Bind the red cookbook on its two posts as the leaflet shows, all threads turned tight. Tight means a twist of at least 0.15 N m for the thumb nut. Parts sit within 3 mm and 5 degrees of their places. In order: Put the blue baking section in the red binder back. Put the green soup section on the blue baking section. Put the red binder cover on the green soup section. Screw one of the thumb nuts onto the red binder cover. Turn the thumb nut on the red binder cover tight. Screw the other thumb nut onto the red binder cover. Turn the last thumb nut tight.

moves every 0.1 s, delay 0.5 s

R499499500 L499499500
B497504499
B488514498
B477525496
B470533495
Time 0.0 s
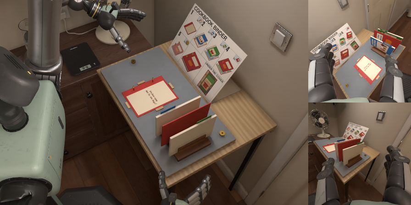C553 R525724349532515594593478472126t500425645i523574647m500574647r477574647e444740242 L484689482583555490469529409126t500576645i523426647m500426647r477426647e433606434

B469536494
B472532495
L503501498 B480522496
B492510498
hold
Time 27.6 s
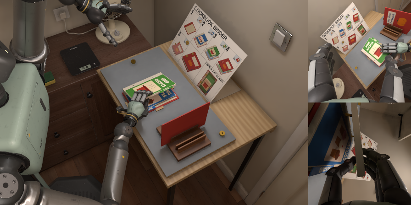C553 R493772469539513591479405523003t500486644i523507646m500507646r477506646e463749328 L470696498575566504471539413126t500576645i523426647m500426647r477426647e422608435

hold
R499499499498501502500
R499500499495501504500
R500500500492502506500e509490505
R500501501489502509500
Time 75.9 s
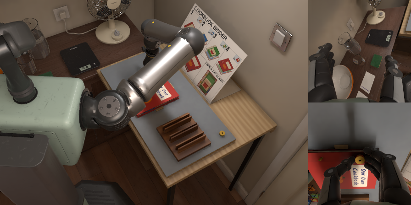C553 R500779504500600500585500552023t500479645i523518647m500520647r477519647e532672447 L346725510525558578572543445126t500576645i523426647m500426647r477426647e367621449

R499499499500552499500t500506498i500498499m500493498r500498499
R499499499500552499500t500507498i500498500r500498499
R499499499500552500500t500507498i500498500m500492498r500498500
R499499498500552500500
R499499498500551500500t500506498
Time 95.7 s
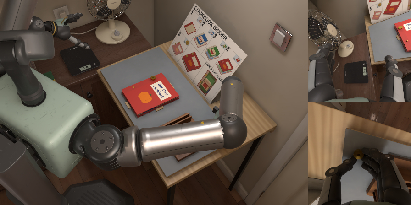C553 R575786430500600500434500425010t500484644i523514646m500512646r477511646e555682366 L422725524560558555535543417126t500576645i523426647m500426647r477426647e409621460

R463477522500461500500
R458482524500458500500e494483522
R453488527500457500500e492484528
R449493529500457500500
R447497529500457500500
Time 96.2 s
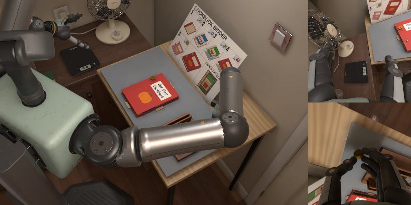C553 R571774433500600500448500415009t500484644i523514647m500511646r477509646e554677365 L422725524560558555535543417126t500576645i523426647m500426647r477426647e409621460

R447498530500457500500
R447499531500458500500
R447499531500458500500e479491544
R447499530500459500500e476490543
R447499530500459500500
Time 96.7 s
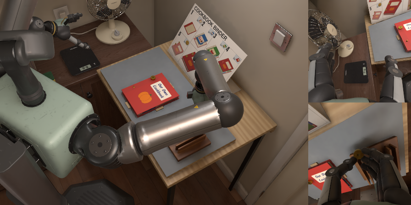C553 R547767447500600500525500403009t500484644i523514647m500511646r477509646e551669376 L422725524560558555535543417126t500576645i523426647m500426647r477426647e409621460

R447499530500458501500
R448499530501458501500
R450500529501459501500
R452502527500461500500
R457506524500465500500
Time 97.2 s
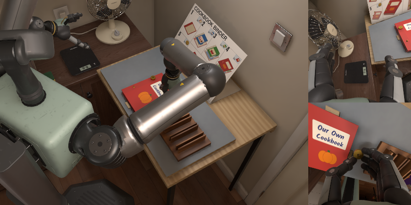C553 R518767464500600500587499451009t500484644i523514647m500511646r477509646e541664398 L422725524560558555535543417126t500576645i523426647m500426647r477426647e409621460

R463509520501469500500
R473508515501477500500i500495498
R484505509501485500500
R493502503501493501500
hold
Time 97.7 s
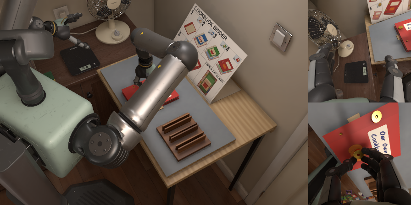C553 R491768480500600499597500525009t500484644i523514647m500511646r477509646e523661419 L422725524560558555535543417126t500576645i523426647m500426647r477426647e409621460

hold
Ri500496499m500499500
Rt500502500
hold
hold
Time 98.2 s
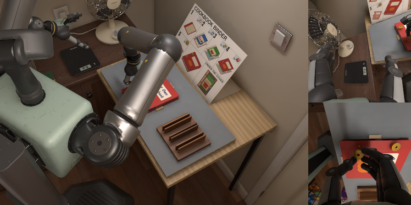C553 R480772487500600500584500554009t500484644i523513647m500511646r477509646e512663428 L421725524560558555535543417126t500576645i523426647m500426647r477426647e409621460

hold
hold
R501499498
R502499497
hold
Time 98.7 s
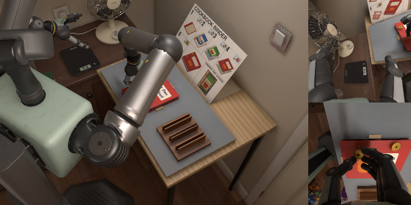C553 R480772487500600500584500554009t500484645i523513647m500511647r477509646e512663428 L422725524560558555535543417126t500576645i523426647m500426647r477426647e409621460

hold
hold
R499501501
R498504503500499499500
R498507503
R499508502
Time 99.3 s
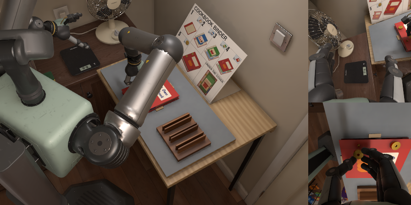C553 R481772486499600500584500554009t500484645i523513647m500511647r477509646e513663428 L422725524560558555535543417126t500576645i523426647m500426647r477426647e409621460

R499509501
R500508500
R500506499
R500504498
R500502498
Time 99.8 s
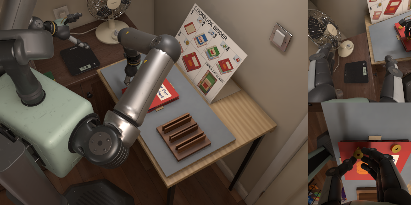C553 R480774488500600500584500555009t500484645i523513647m500511647r477509646e511664429 L422725524560558555535543417126t500576645i523426647m500426647r477426647e409621460

hold
Rt500504498
hold
Rt500505498i500496498
R499502499t500503499
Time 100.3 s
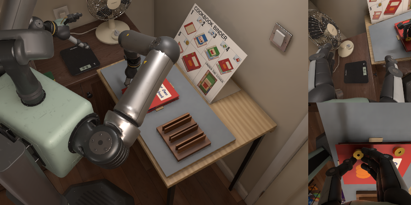C553 R481778488500600500584500555009t500484645i523513647m500511647r477509646e510667430 L422725524560558555535543417126t500576645i523426647m500426647r477426647e409621460

R500503499500502500500t500502499
R500501498500511500500
R499499497500523500500
R496499497500537500500i500497499m500499499
R495500496500548500500
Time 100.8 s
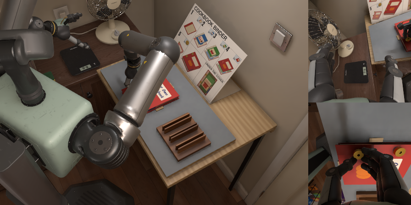C553 R480778488500600500584500555009t500485644i523513647m500511647r477509646e510667430 L422725524560558555535543417126t500576645i523426647m500426647r477426647e409621460

R495499497500552500500
R495499499500553500500
R495499500500553500500m500499500
R495499501500553500500t500504499e500513502
R496500503500553500500t500505499e494503504
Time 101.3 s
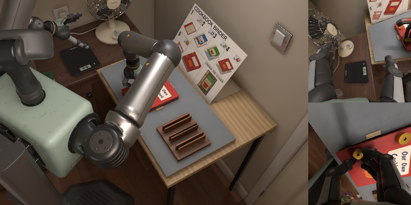C553 R479779488500600500599500514009t500484644i523513646m500510646r477509646e512671431 L421725524560558555535543417126t500576645i523426647m500426647r477426647e409621460

R497500503500553499500i500497499m500499500e494503504
R498499504500554499500e494503504
R499499505500553500500m500498499e494504504
R501499505500553500500t500505498e495501503
R502499504500553500500e497503502
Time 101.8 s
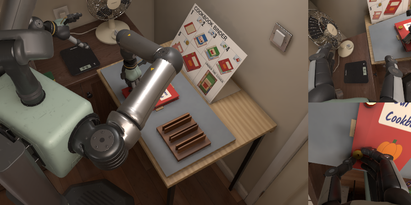C553 R476779488499600500566500425008t500483644i523513646m500509646r477509646e514679431 L421725524560558555535543417126t500576645i523426647m500426647r477426647e409621460

R504499504500553500500e497503502
R505499504500553500500e497502502
R506498503500553499500e496499502
R506499501500553499500e499503501
R507499500500553500500e500501500
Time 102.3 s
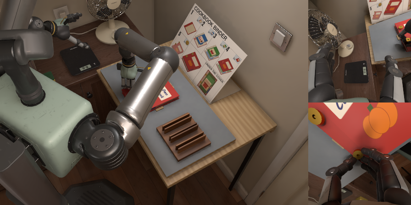C553 R474779491499600500471499404008t500484645i523513646m500510646r477509646e511680433 L421725524560558555535543417126t500576645i523426647m500426647r477426647e409621460

R507499499500553500500e502500499
R507499498500554500500e502502499 L500499498
R507499497500553500500e502500499
R507499496500552500500e503499498
R506499495500552500500e503498498
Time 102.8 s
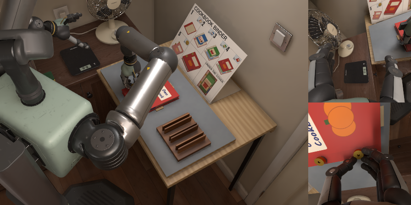C553 R476779494500600500404500473008t500484644i523513646m500510646r477509646e510681433 L421725524560558555535543417126t500576645i523426647m500426647r477426647e409621460

R505499494500553500500e503499498
R505499494500553500500e504502498
R504499493500553500500e503498498
R502499492500553500500e505502497
R501499492500553500500e506509497
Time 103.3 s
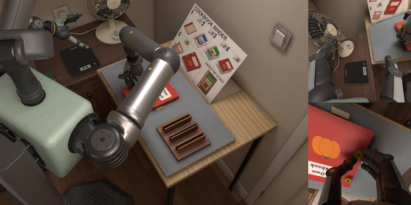C553 R480779494500600500426500567008t500485644i523514647m500511646r477509646e512681432 L421725524560558555535542417126t500576645i523426647m500426647r477426647e409621460

R500499493500549500500
R500499495500531500500
hold
hold
hold
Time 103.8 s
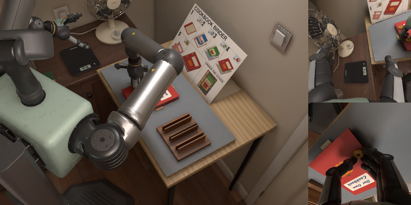C553 R481779491500600500517500599007t500485644i523514647m500510646r477509646e515680431 L421725524560558555535543417126t500576645i523426647m500426647r477426647e409621460

Rt500502499i500498499m500499499
R501499499500498500500t500501500i500499500m500499500e498494501
R501499499500497500500t500499500i500501500m500501500r500501500e496492502
R500499499500495500500i500501500e496493502
R499499500500491500500t500499500i500501500m500502500r500502500e496495502
R498499501500484500500t500498500i500501500m500502500r500502500
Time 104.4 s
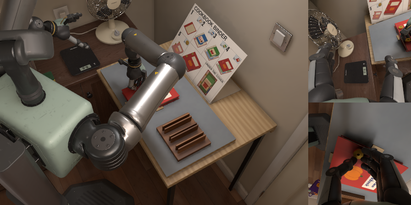C553 R481779490500600500552500586007t500485644i523514646m500510646r477509646e517684430 L421725524560558555535543417126t500576645i523426647m500426647r477426647e409621460

R497499502500468500500t500495500i500505500m500506500r500506500
R496499503501453500500t500489500i500508500m500513501r500512501e489488505
R494499502501446500500i500508500m500514500r500512501e489489505
R495498501500445500500t500494500i500505500m500510500
R496499499500445500500t500499500m500503500
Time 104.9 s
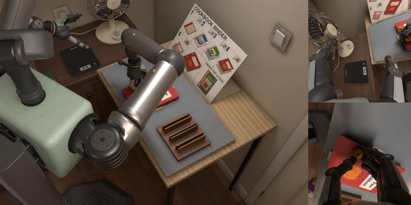C553 R481779490500600500544500590010t500483645i523515647m500510646r477510646e515680430 L422725524560558555535543417126t500576645i523426647m500426647r477426647e409621460

R497499498500445500500
R497499497500446500500r500501500e490485502
R498499497500445500500
R499499497500445500500
R499499498500445500500
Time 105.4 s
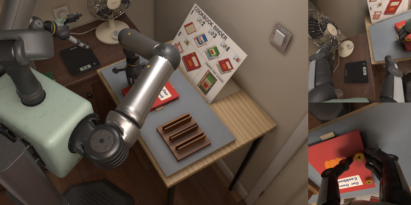C553 R479779491500600500463500593033t500474645i523523647m500524646r477522647e511675432 L421725524560558555535543417126t500576645i523426647m500426647r477426647e409621460

R500498499500445500500e494494501
R501499499500446500500e500501500
R501499499500446501500e501502500
R500499499500446500500e499501501
R500499498501445500500e500502501
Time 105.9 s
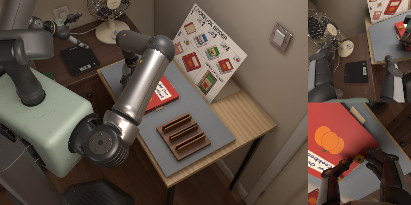C553 R478779491500600500401500515032t500474645i523524647m500524646r477524647e506667433 L421725524560558555535543417126t500576645i523426647m500426647r477426647e409621460

R499500498500445500500e499502501
R500499499500446500500e497499501
R500499499500445500500e497499501
R500499498500445500500e499502501
R500500498500445500500e499502501
